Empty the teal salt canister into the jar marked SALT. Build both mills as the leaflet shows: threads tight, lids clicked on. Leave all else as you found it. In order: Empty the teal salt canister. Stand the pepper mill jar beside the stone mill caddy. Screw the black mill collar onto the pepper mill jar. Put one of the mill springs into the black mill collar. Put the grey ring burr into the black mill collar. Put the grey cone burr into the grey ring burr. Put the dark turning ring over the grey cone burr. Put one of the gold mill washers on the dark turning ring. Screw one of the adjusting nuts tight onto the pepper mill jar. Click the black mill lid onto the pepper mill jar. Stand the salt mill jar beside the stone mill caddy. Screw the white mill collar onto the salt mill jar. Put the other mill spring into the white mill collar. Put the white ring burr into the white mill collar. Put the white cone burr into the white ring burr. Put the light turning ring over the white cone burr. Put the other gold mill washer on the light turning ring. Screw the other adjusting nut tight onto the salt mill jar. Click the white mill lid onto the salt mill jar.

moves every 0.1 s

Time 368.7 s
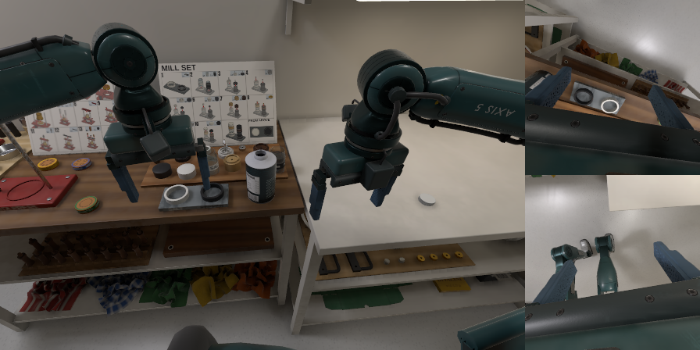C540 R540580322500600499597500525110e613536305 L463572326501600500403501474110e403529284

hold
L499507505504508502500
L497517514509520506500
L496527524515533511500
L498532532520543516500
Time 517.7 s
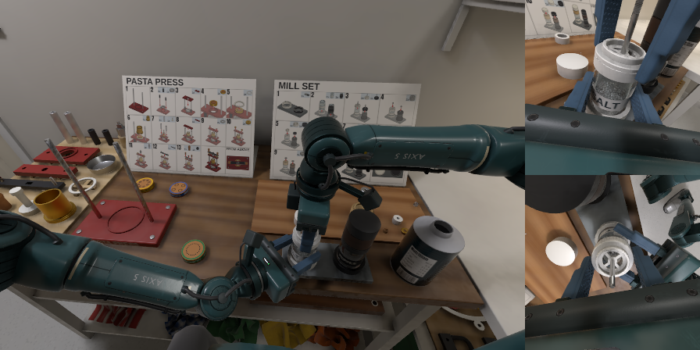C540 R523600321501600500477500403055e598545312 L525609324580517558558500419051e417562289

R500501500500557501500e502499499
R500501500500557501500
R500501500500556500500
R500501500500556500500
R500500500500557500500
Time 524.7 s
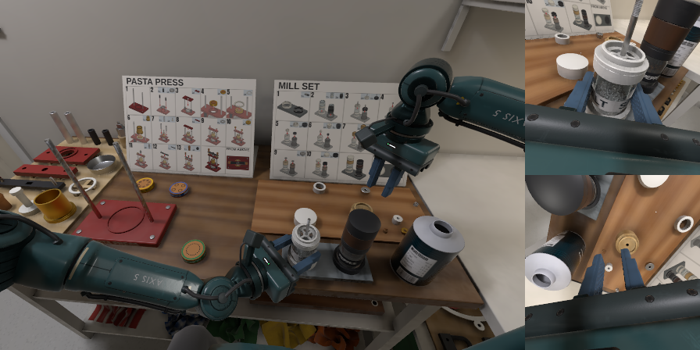C540 R565586340500600499443501582025e619541291 L525609324580517558559500419051e417562289

R549519524500488500500
R549520523500489500500
R548521523501489499500
R548522523501489499500
R547524523501489500500
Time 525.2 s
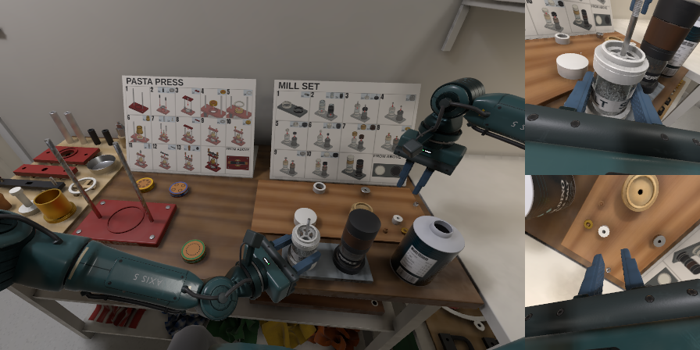C540 R591597352500600499428501569025e623542284 L525609324580517558559500419051e417561289

R545526522500490500500
R541527520500491500500
R534526517501492500500
R523522512501494499500
R511516507
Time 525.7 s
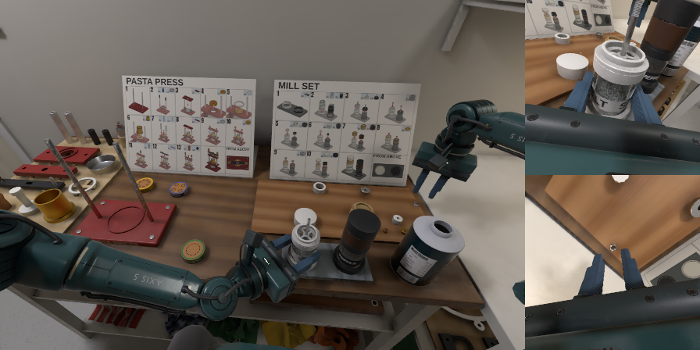C540 R608609359501600499420501559025e622545286 L525609324580517558559500419051e417561289

R503509503
hold
R500500500
R500499500500499500500
hold
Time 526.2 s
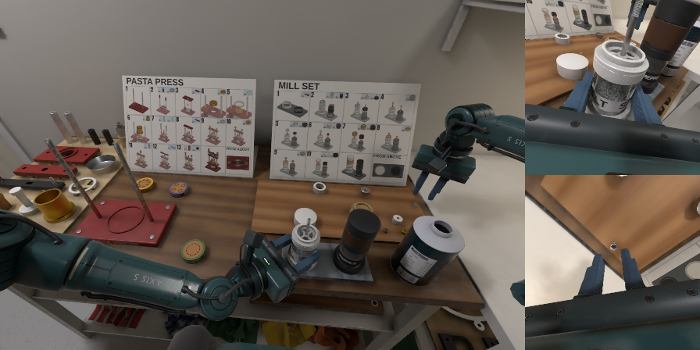C540 R609611360501600499419501558025e621546287 L525609324580517558559500419051e417562289

hold
R498509500
R498517500
R499520500e498500504
R500518500e498500503
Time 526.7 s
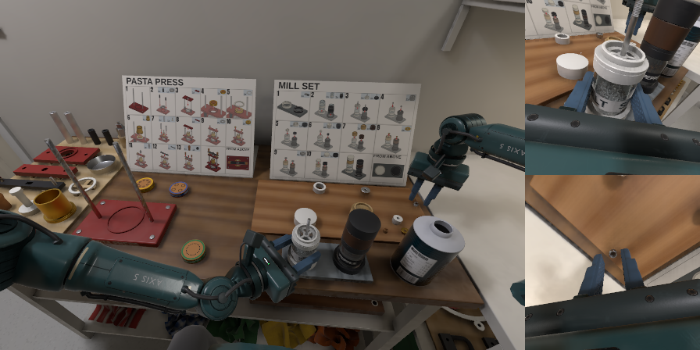C540 R609618360501600499419502558025e621546288 L525609324580517558559500419051e417562289

R500512501
R500508500
R500504500
hold
hold
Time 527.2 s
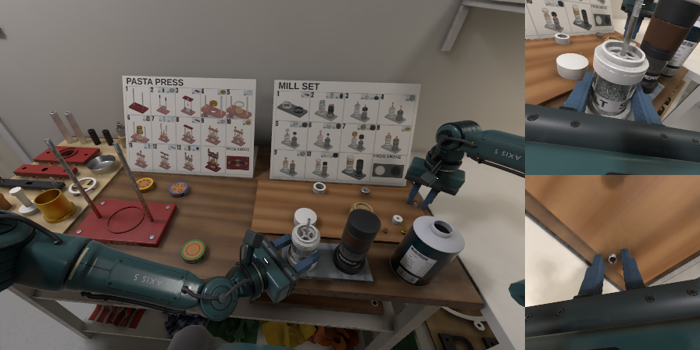C540 R609621360501600499419501558025e620547289 L525609324580517558559500419051e417562289

R500499500500500500475
hold
hold
hold
hold
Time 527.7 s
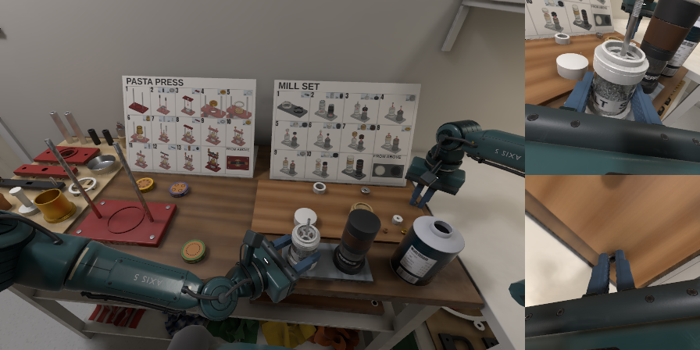C540 R609621360501600499419501558010e620547288 L525609324580517558559500419051e417562289

hold
R499489500
R497476499
R488465494
R478462489
